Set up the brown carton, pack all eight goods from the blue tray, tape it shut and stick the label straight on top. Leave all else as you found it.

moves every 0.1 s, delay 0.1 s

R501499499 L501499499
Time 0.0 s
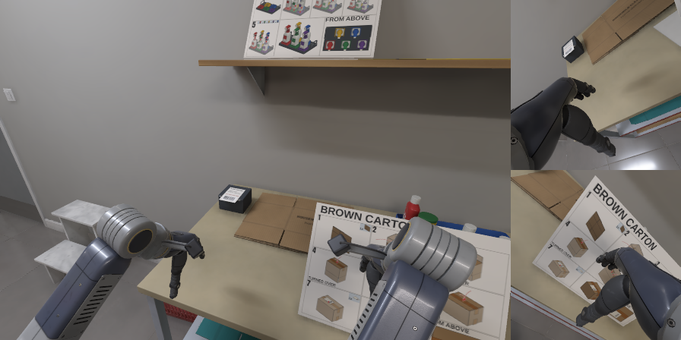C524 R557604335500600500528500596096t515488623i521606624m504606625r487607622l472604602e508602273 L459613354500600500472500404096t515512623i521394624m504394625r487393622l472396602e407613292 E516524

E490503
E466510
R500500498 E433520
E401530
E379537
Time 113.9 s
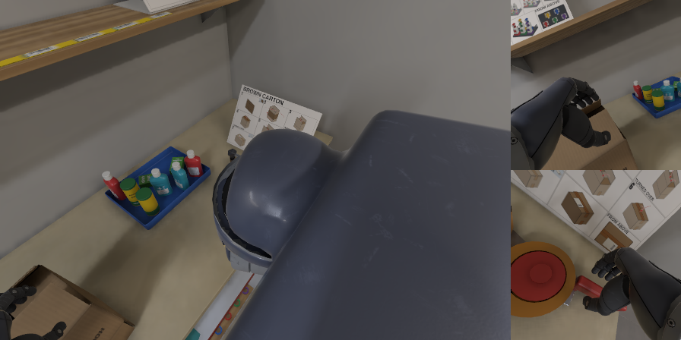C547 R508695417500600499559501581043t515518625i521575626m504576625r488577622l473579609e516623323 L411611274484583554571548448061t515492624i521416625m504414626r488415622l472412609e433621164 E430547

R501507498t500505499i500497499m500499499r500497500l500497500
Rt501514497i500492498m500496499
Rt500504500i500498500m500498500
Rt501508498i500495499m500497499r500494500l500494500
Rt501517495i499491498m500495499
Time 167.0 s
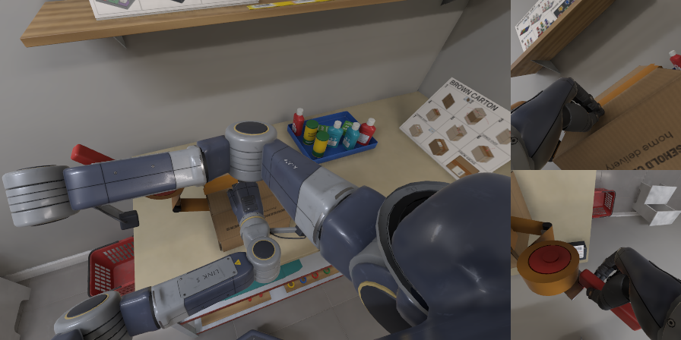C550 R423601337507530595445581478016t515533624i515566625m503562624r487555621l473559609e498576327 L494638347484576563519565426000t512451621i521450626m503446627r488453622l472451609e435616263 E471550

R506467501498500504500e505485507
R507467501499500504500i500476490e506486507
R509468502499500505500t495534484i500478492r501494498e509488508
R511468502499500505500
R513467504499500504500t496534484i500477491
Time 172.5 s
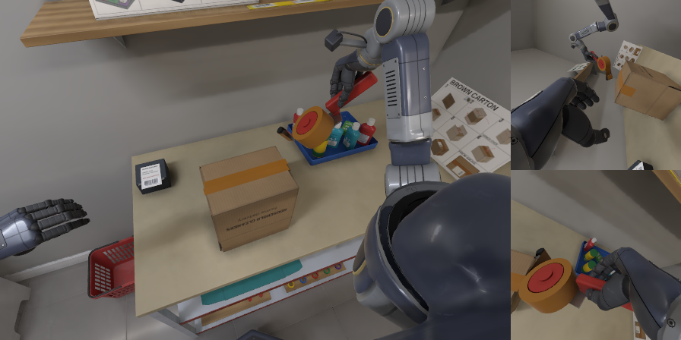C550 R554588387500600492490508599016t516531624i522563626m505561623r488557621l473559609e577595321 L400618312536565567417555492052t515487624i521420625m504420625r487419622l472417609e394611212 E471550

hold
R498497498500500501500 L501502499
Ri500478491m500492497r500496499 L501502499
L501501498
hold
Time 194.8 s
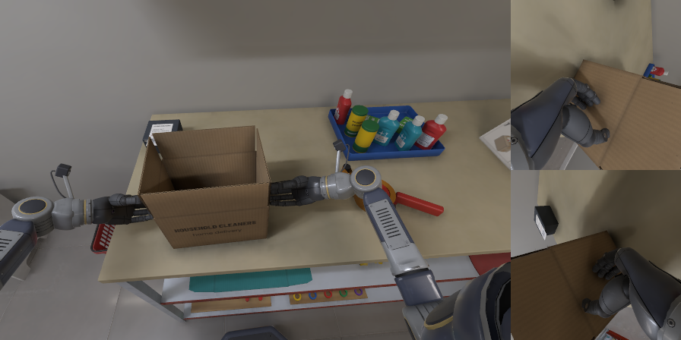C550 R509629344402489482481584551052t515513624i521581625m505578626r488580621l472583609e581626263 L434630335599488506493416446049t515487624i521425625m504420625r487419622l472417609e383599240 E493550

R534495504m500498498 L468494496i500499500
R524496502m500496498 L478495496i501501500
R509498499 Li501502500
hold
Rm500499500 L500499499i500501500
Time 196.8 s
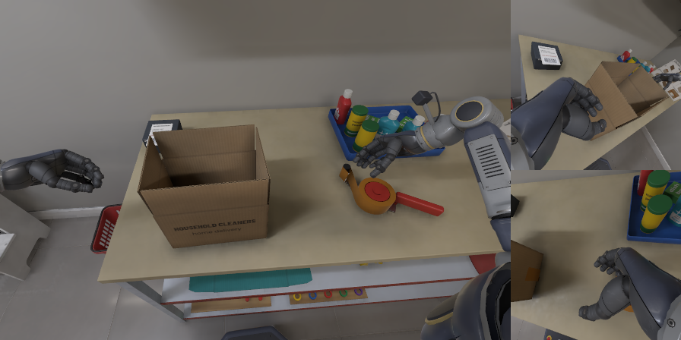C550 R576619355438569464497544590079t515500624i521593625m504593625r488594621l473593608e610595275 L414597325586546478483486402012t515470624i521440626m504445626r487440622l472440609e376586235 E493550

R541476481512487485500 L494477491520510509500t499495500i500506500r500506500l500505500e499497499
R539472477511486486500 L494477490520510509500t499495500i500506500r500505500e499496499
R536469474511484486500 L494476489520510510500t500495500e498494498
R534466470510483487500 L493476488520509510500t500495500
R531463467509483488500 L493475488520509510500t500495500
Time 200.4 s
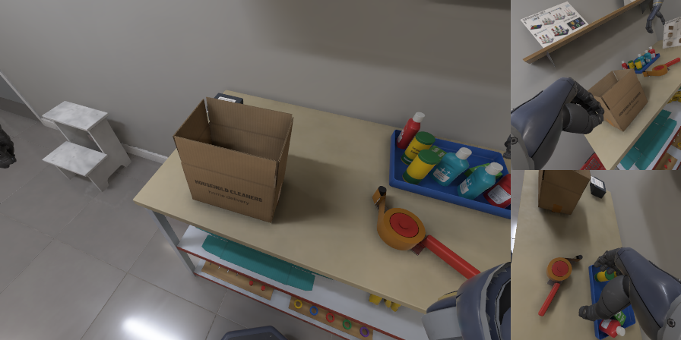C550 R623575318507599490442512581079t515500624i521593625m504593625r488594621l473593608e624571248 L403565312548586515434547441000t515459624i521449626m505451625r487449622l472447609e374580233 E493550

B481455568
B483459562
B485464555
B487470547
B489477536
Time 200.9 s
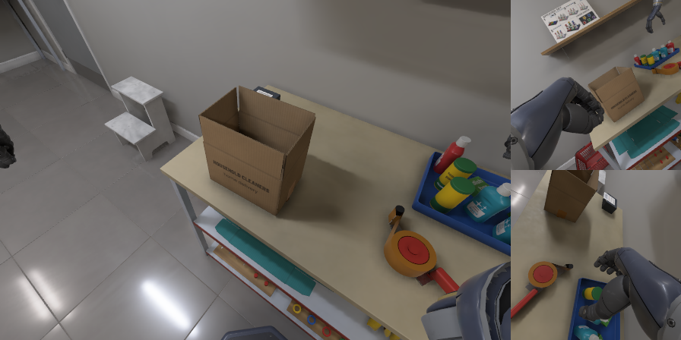C550 R623575318507599490442512581079t515500624i521593625m504593625r488594621l473593608e623571249 L403565312548586515434547441000t515459624i521449626m505451625r487449622l472447609e373580233 E493550

B492483525
B496490515
hold
hold
hold
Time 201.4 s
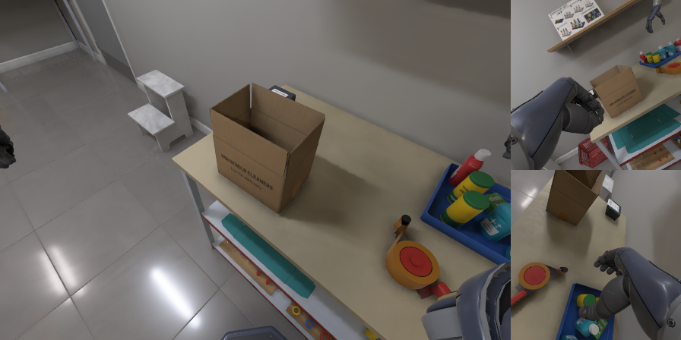C550 R623575318507599490442512581079t515500624i521593625m504593625r488594621l473593608e623571249 L403565312548586515434547441000t515459624i521449626m505451625r487449622l472447609e373580233 E493550

Lt500498499i500502499
hold
hold
hold
hold
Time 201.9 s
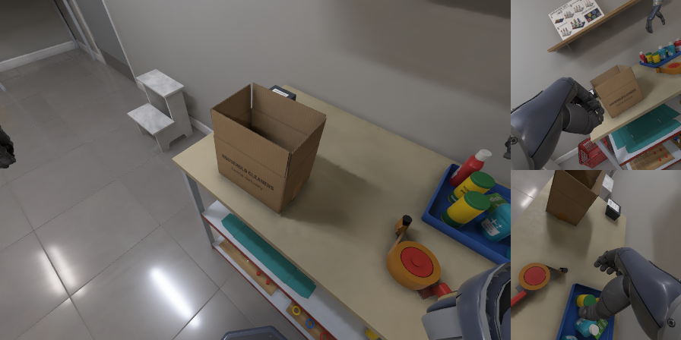C550 R623575317507599490442512581079t515500624i521593625m504593625r488594621l473593608e624571248 L403565312548586515434547441000t515459624i521449625m505451625r487449622l472447609e374580232 E493550

hold
R499501499 L500501499i500503499
R500507498e500507500 L500507498e500507500
R501515498e500516500 L500515498e500516500
R500520499e500521501 L500520499t501497499e500521501
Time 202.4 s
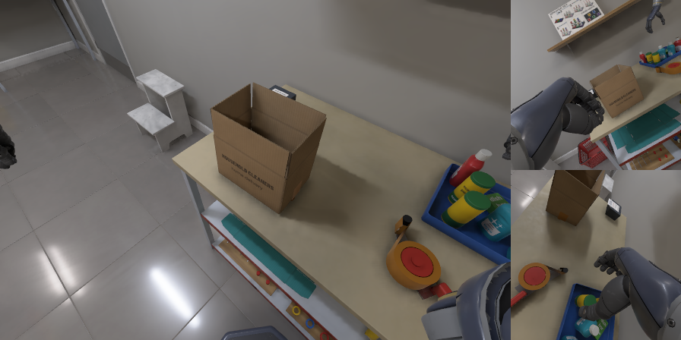C550 R623576317507599490442512581079t515500624i521593625m504593625r488594621l473593608e624572248 L404566312548586515434547441000t515459624i522449625m505451625r487449622l472447609e374581232 E493550

R500519499e500520501 L500519499i499503499e500520501
R500514499e500515500 L500515499e499515500
R500506499 Le499506500
hold
hold
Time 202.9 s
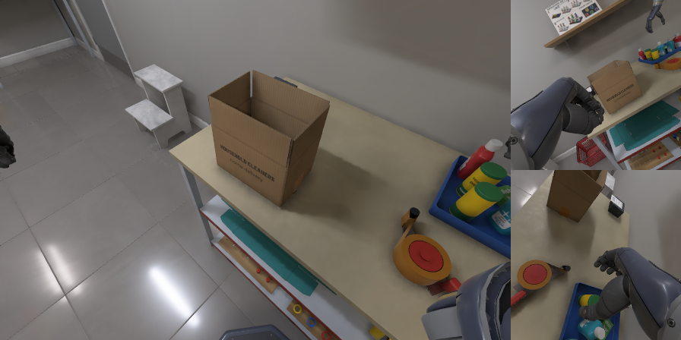C550 R623575317507599490442512581079t515500624i521593625m504593625r488594621l473593608e624571248 L404565312548586515434547441000t515459623i521449625m505451625r487449622l472447609e374579232 E493550

hold
hold
E497499
E481495
Li500503499 E451488
E418480
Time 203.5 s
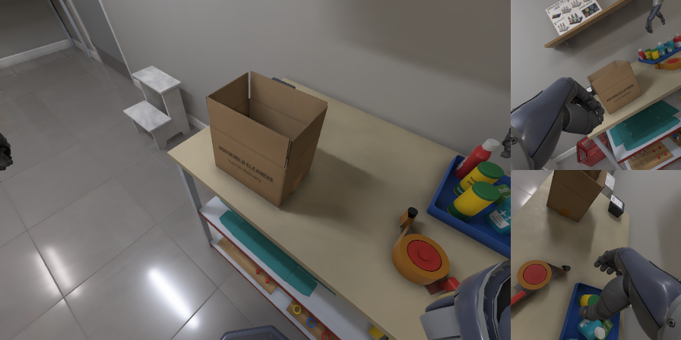C550 R622575320508599490440512579079t515500624i521593625m504593625r488594621l473593608e624571250 L402565310548586516435547440000t515459623i521449625m505451625r487449622l472447609e374579229 E492550

E394474
E387472
E399475
E429483
hold
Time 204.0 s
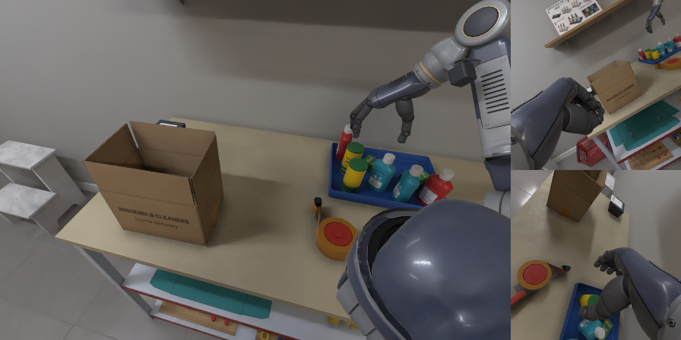C542 R562578367511599495409512540079t515500624i521593625m504593625r488594621l473593608e598573308 L376568250534586537474547416000t515459623i522449625m505451625r487449622l472447609e391582166 E462543

hold
hold
hold
hold
hold
R501502502501500500500
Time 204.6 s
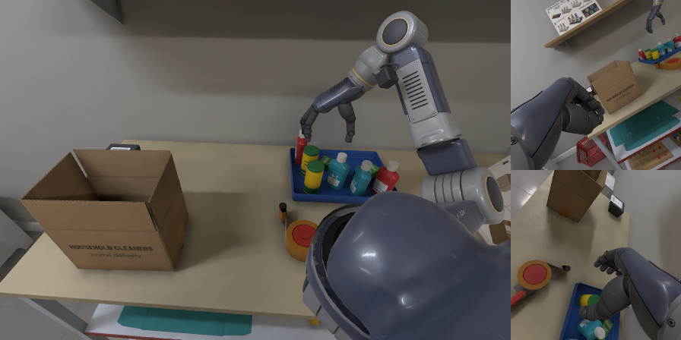C541 R544578374512599497405512527079t515500624i521593625m504593625r488594621l473593608e587574320 L374568233529586541485547413000t515459623i522449625m505451625r487449622l472447609e401582152 E455541

R500514518504501502500
R500527536507502503500
R501533544508502503500
R504535544506502502500
R509538539501500500500e488505512
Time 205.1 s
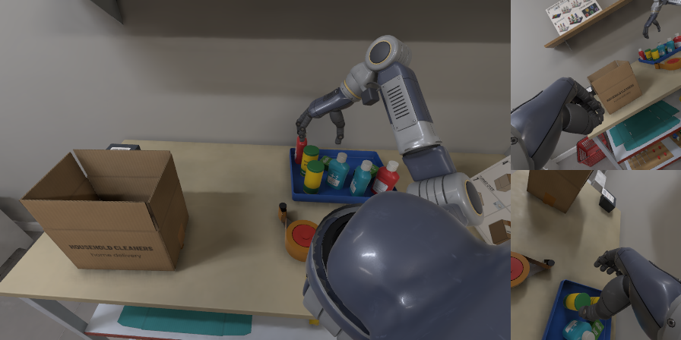C541 R543590390508600505405506531079t515500624i521593625m504593625r488594621l473593608e584580322 L374568233529586542485547413000t515459623i522449625m505451625r487449622l472447609e401582152 E455541

R513542534496498497500e486497516
R514547525494497497500e485499516
R513547517494497498500
R508530508
R502509502499499499500
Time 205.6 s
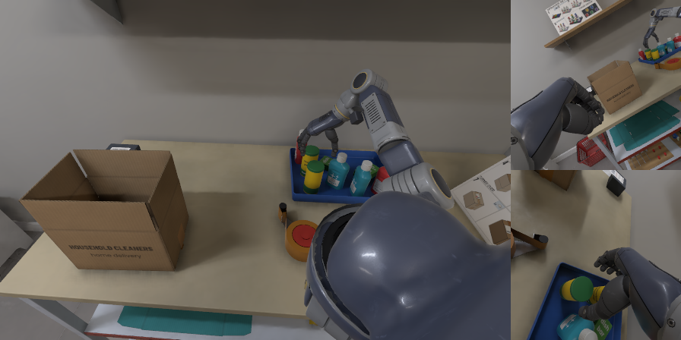C541 R550614404511599496404512526079t515500624i521593625m504593625r488594621l473593608e576581329 L374568233529586541485547413000t515459623i522449625m505451625r487449622l472447609e401582152 E455541

R501499499
hold
R500502498
R500520498 L500500499
R500537497t500504500i500496500m500496500r500496500l500499501
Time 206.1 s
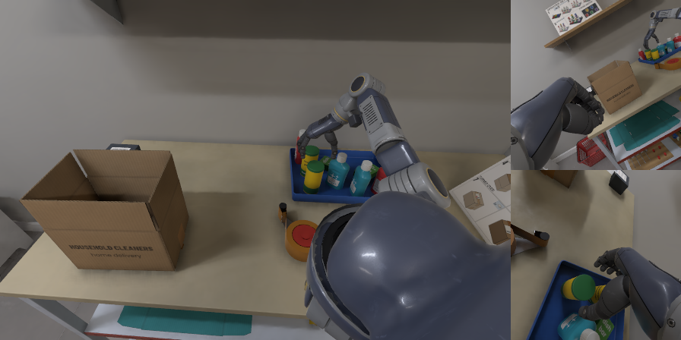C541 R550616404512599497404512526079t515500624i521593625m504593625r488594621l473593608e575582330 L374568233529586542485547413000t515459623i522449625m505451625r487449622l472447609e401582152 E455541

R500533497t500509501m500498500
R501519498t500505500m500497500l500497501
R501507499t500510500i500491500m500491500r500490500l500489501
Rt500511500i500488500m500488500r500488500l500487501
R500499499t500504500i500489500m500488500r500489500l500495500
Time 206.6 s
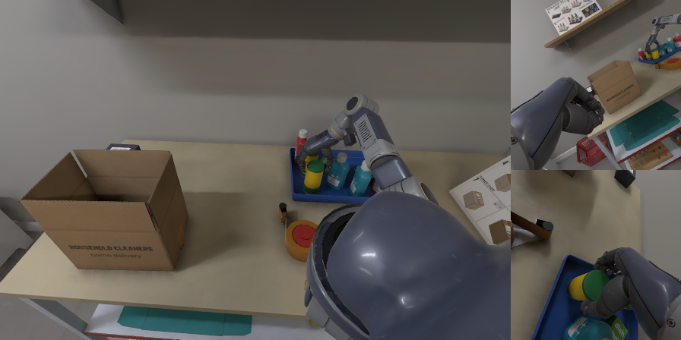C541 R550629404512599496404513526060t515510624i521585626m504585625r488585621l473584609e574589328 L374568233529586541485547413000t515459623i522449625m505451625r487449622l472447609e401582152 E455541

Rt500498500i500495500m500495500r500495500l500497500
Rt500508499m500499499r500497500l500497500
Rt501526496i499491499m500497499
Rt503539490i499483497m500492498
R500498499t503538489i499480496m500489497
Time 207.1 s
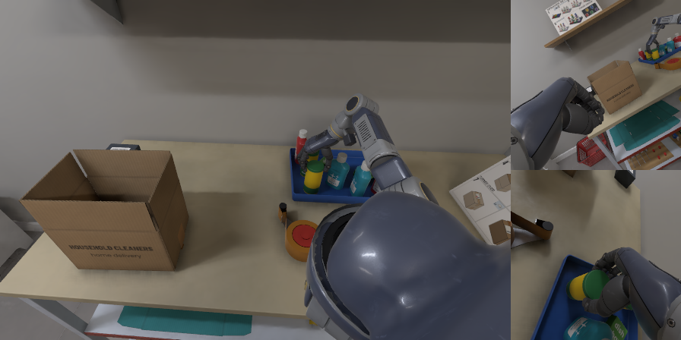C541 R550629404512599496404512526050t515515624i521579626m504582625r488576621l473578609e574589328 L374568233529586542485547413000t515459623i522449625m505451625r487449622l472447609e401582152 E455541

R500492499t503535490i499477495m501485497r500497500l500498500
R500483499t502530492i499478496r500495499l500497500
R501469499t501525494i499482497m501486497r500496499e505483503
R497457498501500500500t501521496i499485498m501490499
R482454492503498500500t500516497i500489498m500492498r500499500
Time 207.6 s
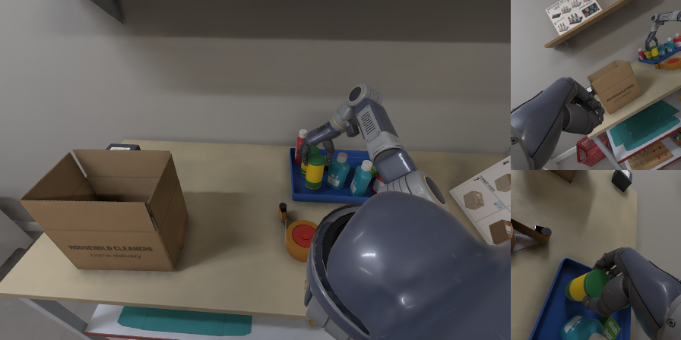C541 R550620403512599497404513526048t516517624i521579626m504581625r488575621l473575609e575585328 L374568233529586541485547413000t515459623i522449625m505451625r487449622l472447609e401582152 E455541

R464459486504495500500t500512498i500491499m500493499
R452466483504495500500t500510499i500493499m500494499r500500501
R447471482503496500500m501493499e494498506
R446475481502497501500t500514498i499491499r500499500e492496508
R446476481502497501500t500517497m501493498r500497499e488495511
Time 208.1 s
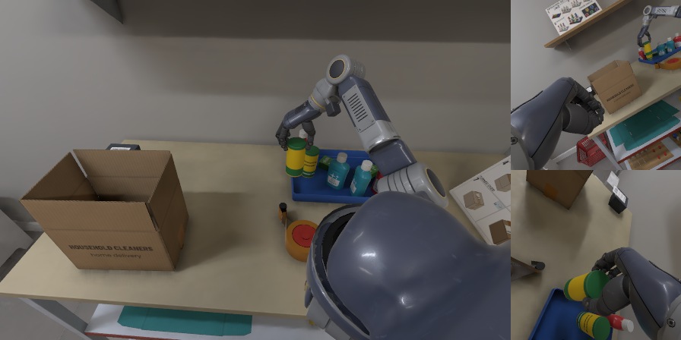C541 R530602398512599503403511520049t515515624i522578625m504581626r488575622l473575609e575582330 L374568233529586541485547413000t515459623i522449625m505451625r487449622l472447609e401582152 E455541

R446475481502496501500t500518497i499490498e485494513
R447473481502496501500m500492498e482490516
R448471481502496501500i499490499e480486517
R449469481502496502500t501519497e477482518
R451466482502496502500e474479518
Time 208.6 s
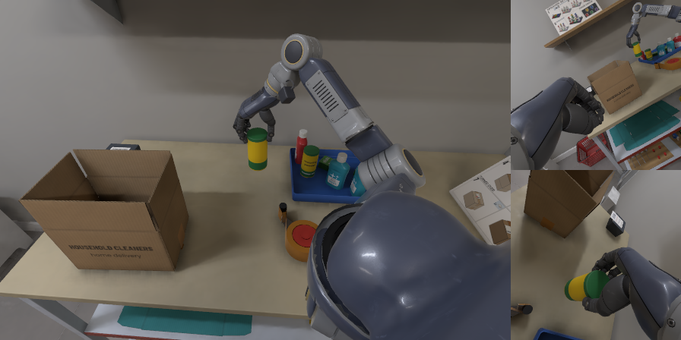C541 R498586387510599509401509513049t515515624i521578625m504580625r487574621l473575609e566577338 L374568233529586541485547413000t515459623i522449625m505451625r487449622l472447609e401582152 E455541

R453464483502496502500e470476518
R453463482501495502500e469473516
R453463482501494502500t500517497
R453464481501494502500
R452468480501494502500
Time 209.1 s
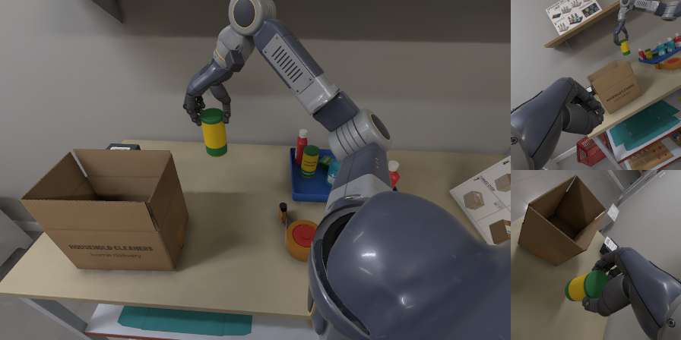C541 R471567378506599512400506504049t515515624i521578626m504580625r487574621l473575609e550563347 L374568233529586541485547413000t515459623i522449625m505451625r487449622l472447609e401582152 E455541

R449474479500493501500e457475506
R447481477499493500500e454478503
R445490476499493499500e451484500
R445499476498492498500e451489496
R446509476498492498500e451494494
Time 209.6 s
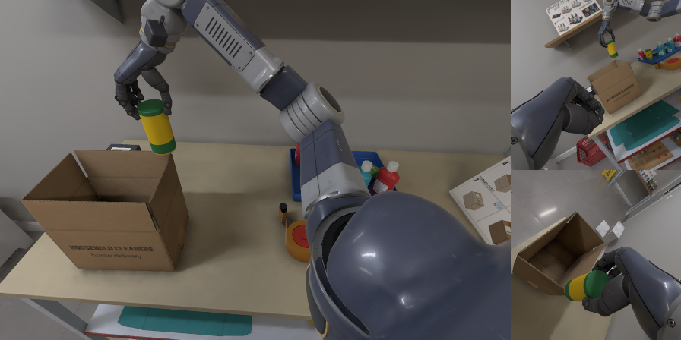C541 R441558366506599511401507490049t515515624i521578626m504580625r487573621l473575609e526552350 L375569233529586542485547413000t515459623i522449625m505451625r487449622l472447609e401583152 E455541

R449519477498492498500e454502492
R455531480497491498500e461511491
R463541483496491497500e467517491
R475550488496492497500e476525494
R486555494497493498500e489530497
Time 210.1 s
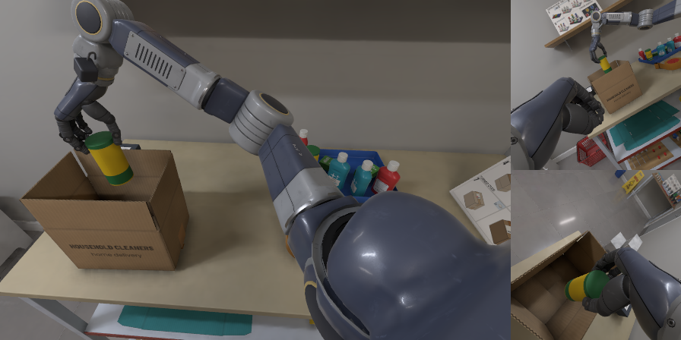C541 R416574355511599505404512473049t515515624i521578626m504580625r487574621l473575609e503553346 L375568233529586542485547413000t515459623i522449625m505451625r487449622l472447609e402583152 E455541

R496554498e500531500 Le499500501
R501548499t499516498i500491499m501493499r500499500e506530501
R503545499e507527501
R503546500500499500500e506526499
R502546500e504526497
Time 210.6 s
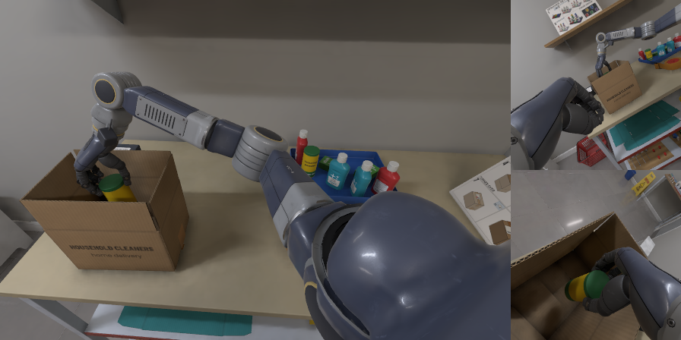C541 R414603354512599504406513469049t514515624i522578626m504580626r487574621l473575609e502570345 L375568233529586542485547413000t515459623i522449625m505451625r487449622l472447609e401582152 E455541

R501545500t500515498e504524496
R501540500i499492499e503522495
R502534500t501515498e502519495
R502524499t501514498e502511497
R502515499
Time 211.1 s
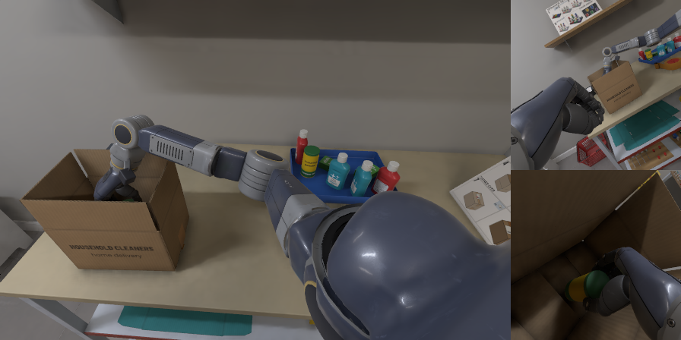C541 R414625354512599504406513468049t514515625i521578626m504580626r487574621l473575609e505582343 L375568233529586542485547413000t515459623i522449625m505451625r487449622l472447609e402582152 E455541

R501508500
R501504500
hold
hold
R502501500t500508499i500496499m500497499
Rt500501500i500500501m500499500r500501500
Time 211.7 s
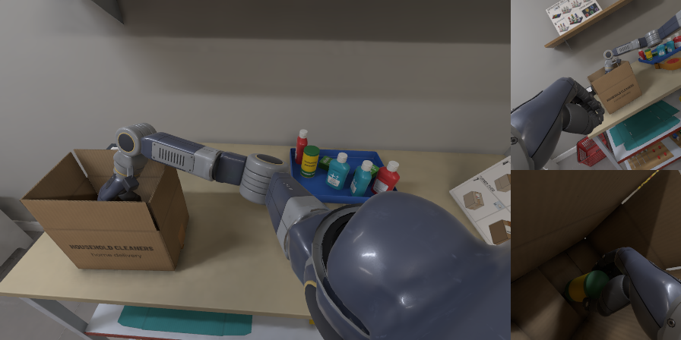C541 R413629354512599504406512468049t515515624i521578626m504580626r487574621l473575609e505585343 L375568233529586542485547413000t515459623i522449625m505451625r487449622l472447609e401582152 E455541

Rt500499500i500502500m500502500r500502500l500502500
Rt500498500i500503500m500503500r500503500l500503500
Rt500497500i500504500m500504500r500504500l500505500
Rt500493500i500508500m500507500r500512500l500511500
Rt500492500i500508500r500512500l500510500
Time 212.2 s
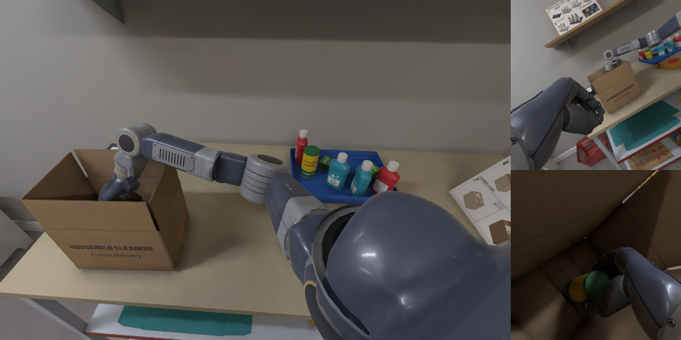C541 R414629354512599504406513468058t515510625i522582626m504584626r487578621l473580609e505585343 L375568233529586542485547413000t515459623i522449625m505451625r487449622l472447609e401582152 E455541

Rt500493500m500503500
Rt500498500
Rt500501500l500501500
R501491500i499500500
R501478500l500502499
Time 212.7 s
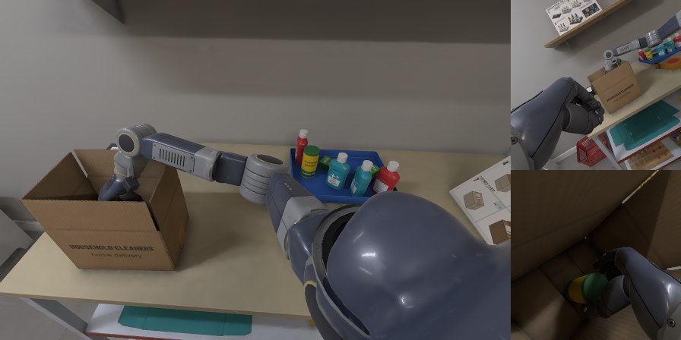C541 R414629354512599504406513468070t515504625i522589626m504588626r487588621l473589609e505585343 L375568233529586542485547413000t515459623i522449625m505451625r487449622l472447609e401582152 E455541

R501463499t500501500
R502452499
R505445501501506501500e501472507
R510443503502515502500e510472509
R519445508502521502500e519476509
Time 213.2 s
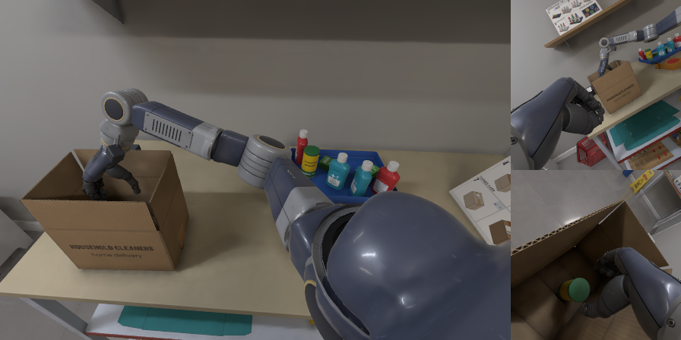C541 R415605354511599505404512475069t515505625i521589626m504588626r487588621l473591608e505575345 L375568233529586542485547413000t515459623i522449625m505451625r487449622l472447609e402582152 E455541

R528452512502523503500e526480509
R535460516502524504500e533485508
R541468519501524504500e538489506
R544477522499524503500t500495500i500505500m500506500r500506500l499505499e538492504
R546485524499523503500e537496502
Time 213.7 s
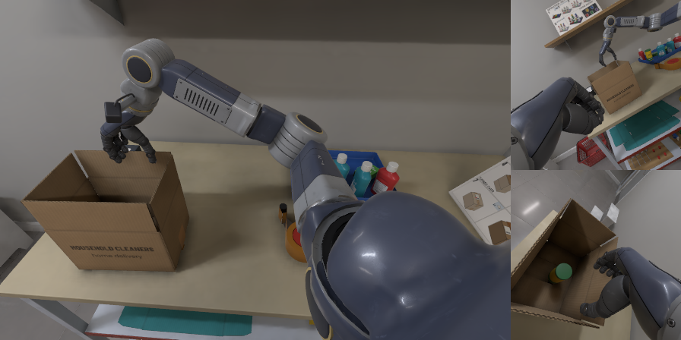C541 R431584362506600504402505519069t515505625i521589626m504589626r487589621l473591608e521566350 L375569233529586542485547413000t515459623i522449625m505451625r487449622l472447609e402583152 E455541

R546491526499523503500e537502499
R546497527498524503500l500501500e535503497
R546504527497524503500e534505495
R546509528496523502500e532511493
R545511529496523502500e528511492
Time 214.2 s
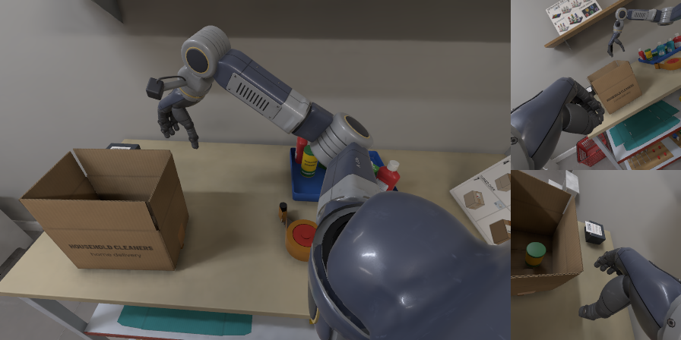C541 R454580375501600499418502557079t515500625i521594626m504594626r487594621l472595607e542566349 L375568233529586542485547413000t515459623i522449625m505451625r487449622l472447609e401582152 E455541

R546516530496523502500e529512490
R547518530496523502500e528511489
R548518530495523501500
R550518529495523501500
R552518529495523501500
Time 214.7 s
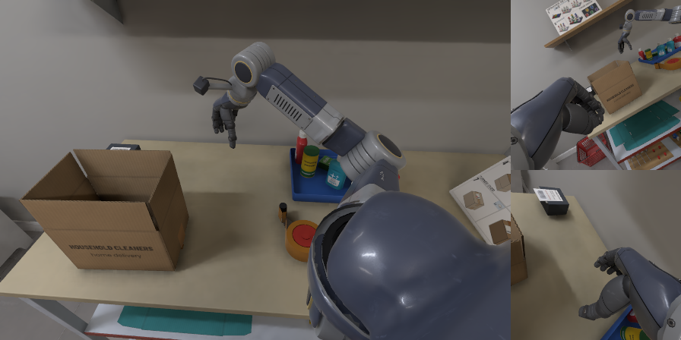C541 R481590393494599490454506588079t515500625i521594626m504594626r487594621l472595607e558573343 L374568233529586542485547413000t515459623i522449625m505451625r487449622l472447609e401582152 E455541

R553517529494522500500e517505490
R553515529494522500500e514500492
R554514528495522500500e512499493
R554514526494521500500e509498495
R555514526494521500500e505497498
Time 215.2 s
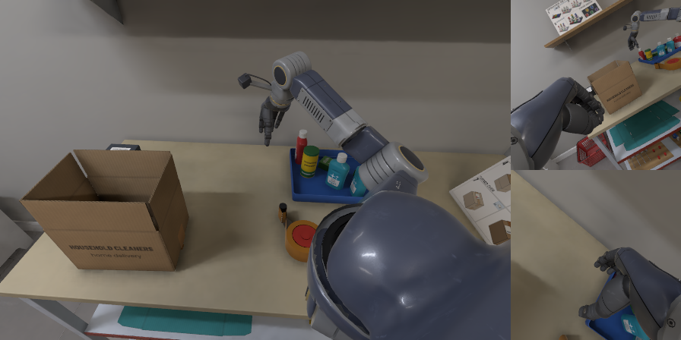C541 R507598408488598483490515598079t515500625i521594626m504594626r487594621l472595607e566576338 L374568233529586542485547413000t515459623i522449625m505451625r487449622l472447609e401583152 E455541

R555513525494522499500e501495501
R553514524494523499500e498493503
R550514522493523498500e492492506
R545515519493523498500e488490509
R538517517494522498500e484491511
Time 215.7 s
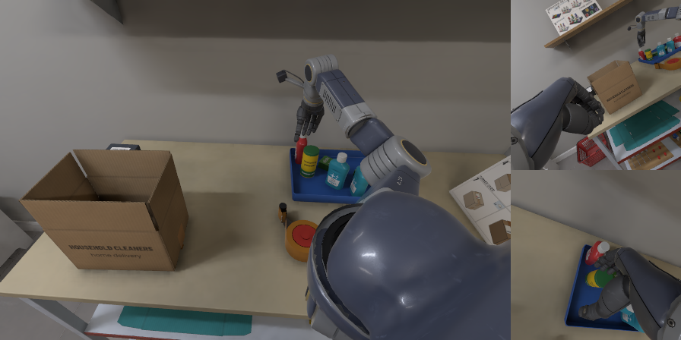C541 R538607422479595476535530589079t515500625i521594626m504594626r487594621l472595607e566573339 L374568233529586542485547413000t515459623i522449625m505451625r487449622l472447609e401582152 E455541

R530519513494522497500e480491512
R521521508494523496500
R511516504495518497500
R504508501
hold
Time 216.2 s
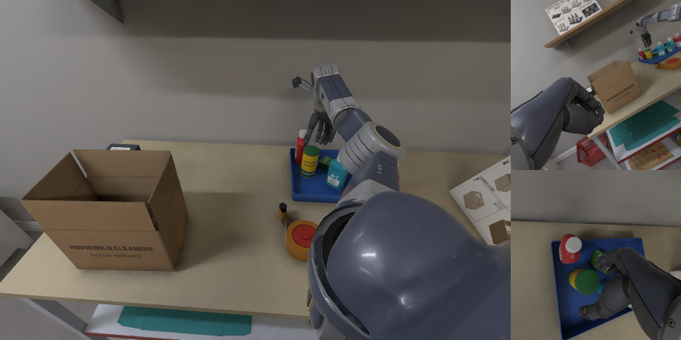C541 R551617427474593474566537566079t515500625i521594626m504594626r487594621l472595607e556568344 L374568233529586541485547413000t515459623i522449625m505451625r487449622l472447609e401582152 E455541

hold
hold
hold
hold
R498499500
hold
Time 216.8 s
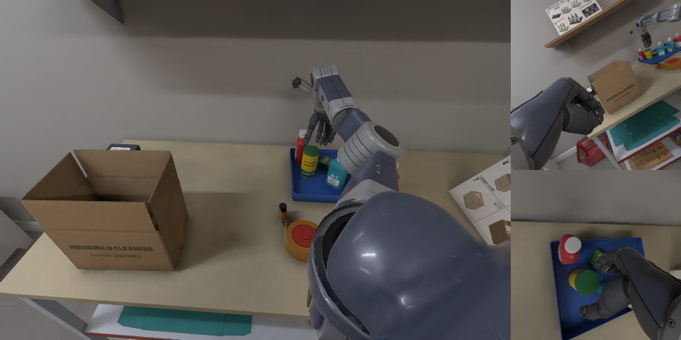C541 R551617428475593475566536566079t515500625i521594626m504594626r487594621l472595607e556568345 L374568233529586541485547413000t515459623i522449625m505451625r487449622l472447609e401582152 E455541

hold
hold
R500520501
R500538503t500503500i500498500m500496500r500496500l500497501
R499534502t500504500i500497500
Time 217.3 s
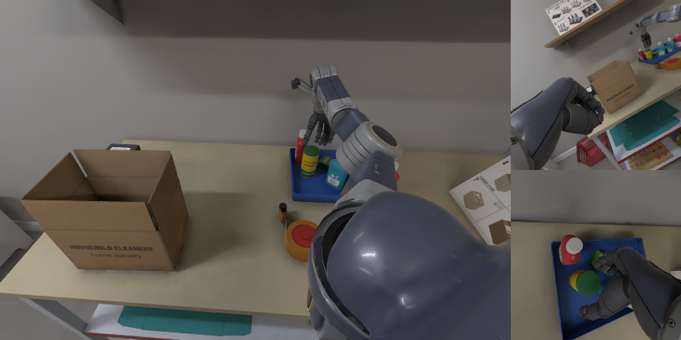C541 R550621428475593475566536566079t515500625i521594626m504594626r487594621l472595607e554570345 L374568233529586542485547413000t515459623i522449625m505451625r487449622l472447609e401582152 E455541

R500519501t500507500i500493500m500492500r500493500l500495501
R500508499t500511500i500490500m500488500r500488500l500490500
R501501498t500511500i500491500m500488500r500488500l499491500
Rt500510500i500491500m500495500r500495500
Rt500505500i500500499m500498499r500499500l500501499
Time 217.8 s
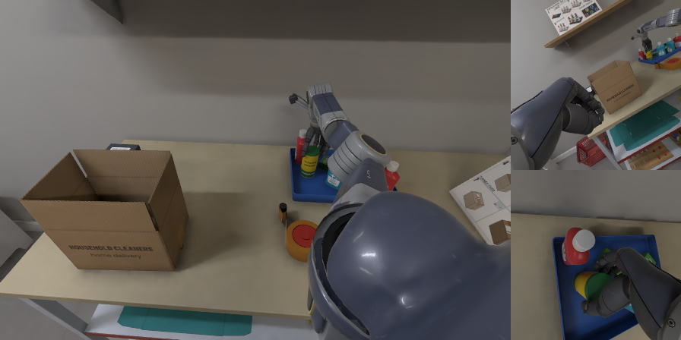C541 R550631429475593474566536566058t515510625i521583626m504583626r487581621l473580610e552574345 L374568233529586541485547413000t515459623i522449625m505451625r487449622l472447609e401582152 E455541

Rt501520497i500494499m500493498
Rt502534492i500486498m500488497l500502500
R501499499500501500500t502535491i500483498m501486497
R501498498t502536490i499478496m501479496r500498500l500498500
R500492498t501531491i499480496m501477495r501493499l500492500
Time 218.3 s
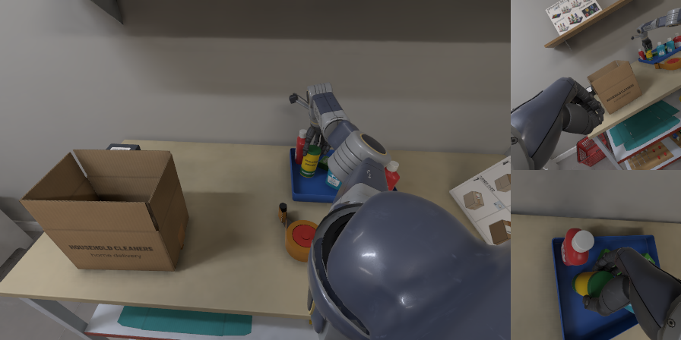C541 R550631429475593475566536566045t517521624i521578625m503584625r487580622l473582609e552574345 L374568233529586541485547413000t515459623i522449625m505451625r487449622l472447609e401582152 E455541

R500483499t500526493i499483497m501482497r501494499
R500468499t499520495i499489498m501485497
R497457497501498500500t498514497i499493499m501488498r500498500
R485453491502493502500t497509498i499496499m501489498e515486495
R470455485504487504500t497505500i499499500m501491499r500499500e522492491
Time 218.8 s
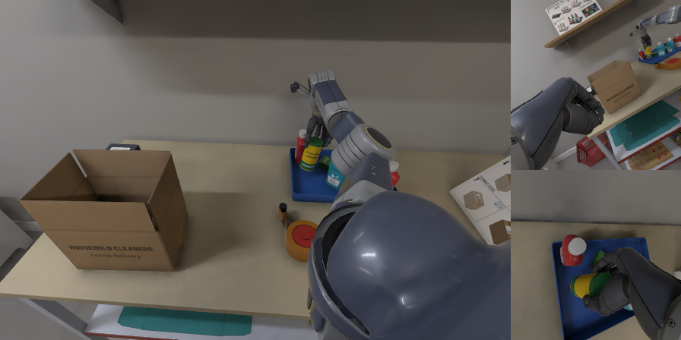C541 R550622429474593475566536566045t517518624i521576625m503582626r488578621l473574609e554569345 L374568233529586541485547413000t515459623i522449625m505451625r487449622l472447609e401582151 E455541

R458463479504486505500t498504500i500501500
R450470476504488505500t499506499m501490498
R446475475504489505500t500504499i501500500m500494498
R444479475503490505500t501497500i500501500m500502500l500505500e498504500
R443481475503491505500t501496501e493499504
